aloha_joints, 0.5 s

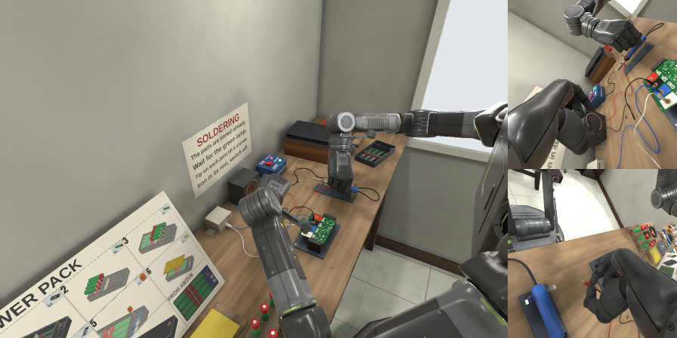R joints 60 43 -59 100 98 -87 -75, 409 -144 875, 12 -1 -99, -55 83 -7, 0, tips 18 36 106, 19 52 107, 7 45 63, -10 43 56, -22 42 51. L joints 47 36 -36 99 -94 59 125, 523 79 953, 38 -33 -86, -3 93 -37, 6, tips 17 -32 106, 18 -62 108, 6 -43 74, -10 -40 66, -22 -38 59. Torso joints 280. Base. Camera 200 607 1487, 49 -67 -56, -83 -55 -7
[0.824, 0.622, -0.631, 1.730, -1.635, 1.033, 2.178, 0.06, 0.017, -0.032, 0.106, 0.018, -0.062, 0.108, 0.006, -0.043, 0.074, -0.010, -0.040, 0.066, -0.022, -0.038, 0.059, 1.042, 0.742, -1.022, 1.742, 1.706, -1.518, -1.306, 0.00, 0.018, 0.036, 0.106, 0.019, 0.052, 0.107, 0.007, 0.045, 0.063, -0.010, 0.043, 0.056, -0.022, 0.042, 0.051, 0.280, 0.000, 0.000, 0.000]

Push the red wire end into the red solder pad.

[0.824, 0.622, -0.631, 1.730, -1.635, 1.033, 2.177, 0.06, 0.018, -0.032, 0.106, 0.018, -0.063, 0.108, 0.006, -0.043, 0.074, -0.010, -0.041, 0.066, -0.021, -0.038, 0.059, 0.908, 0.815, -0.929, 1.957, 1.589, -1.214, -1.389, 0.00, 0.019, 0.047, 0.100, 0.021, 0.042, 0.101, 0.007, 0.044, 0.063, -0.011, 0.042, 0.056, -0.022, 0.042, 0.051, 0.280, 0.000, 0.000, 0.000]
